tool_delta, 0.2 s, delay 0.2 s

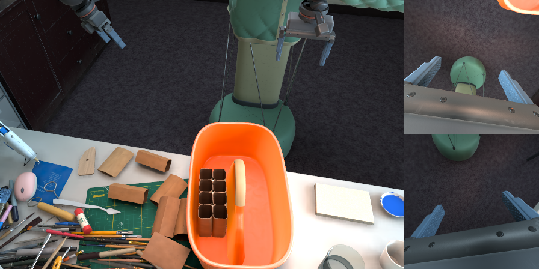R -313 606 1004, 44 89 8, 63 -24 -74, 110. L 276 511 762, 0 100 0, -98 0 20, 110. Camera 797, 0 74 68, 100 0 0

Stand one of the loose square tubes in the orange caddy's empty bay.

R472518514492507512456 L496496500500500500500
